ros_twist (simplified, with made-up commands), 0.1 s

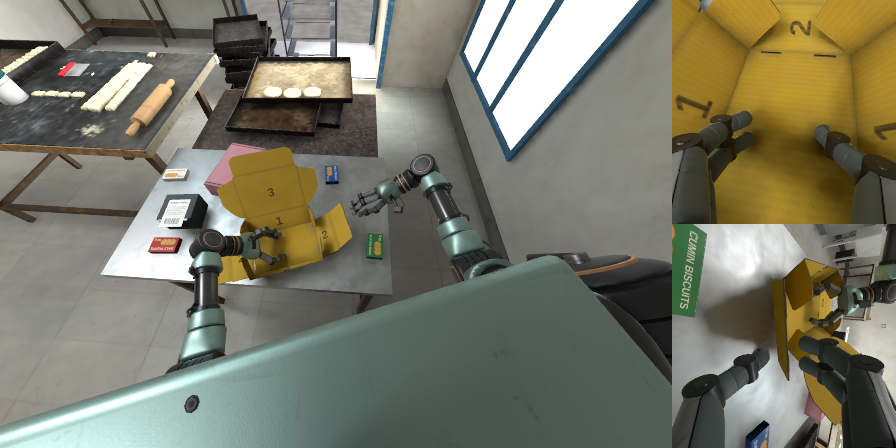R 491 -207 118, 0 81 -59, 0 59 81, 28, tips 0 -23 145, 12 22 147, -12 22 147. L 489 79 23, 15 -69 -71, -99 -11 -10, 61, tips 0 40 146, 12 -39 147, -12 -38 147. Base. Camera 116 -20 735, 49 -14 -86, -28 -96 0

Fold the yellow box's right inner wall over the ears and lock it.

right_twist: {linear: {x: 0.000, y: 0.000, z: 0.000}, angular: {x: 0.00, y: 0.00, z: 0.00}}
right_gripper: {position: 0.029}
right_thumb: {thumb_x: 0.000, thumb_y: 0.000, thumb_z: 0.000}
right_index: {index_x: 0.000, index_y: 0.000, index_z: 0.000}
right_middle: {middle_x: 0.000, middle_y: 0.000, middle_z: 0.000}
left_twist: {linear: {x: -0.005, y: 0.001, z: 0.148}, angular: {x: 0.00, y: 0.00, z: 0.00}}
left_gripper: {position: 0.070}
left_thumb: {thumb_x: 0.000, thumb_y: 0.011, thumb_z: 0.004}
left_index: {index_x: 0.000, index_y: 0.000, index_z: 0.000}
left_middle: {middle_x: 0.000, middle_y: -0.017, middle_z: 0.000}
cmd_vel: {linear: {x: 0.000, y: 0.000}, angular: {z: 0.00}}
